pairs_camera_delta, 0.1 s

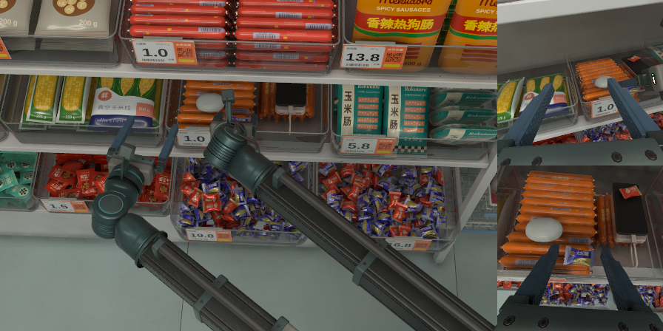R -25 -103 1639, 8 -30 95, 100 7 -6, 62. L -192 -77 1518, 23 -70 68, 97 19 -13, 80. Camera 2168, -2 -45 -89

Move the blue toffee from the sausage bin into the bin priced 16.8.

R: position x=+1 y=+1 z=+4 rotation rx=-1.2 ry=+0.0 rz=+0.0 | L: position x=+0 y=+0 z=+0
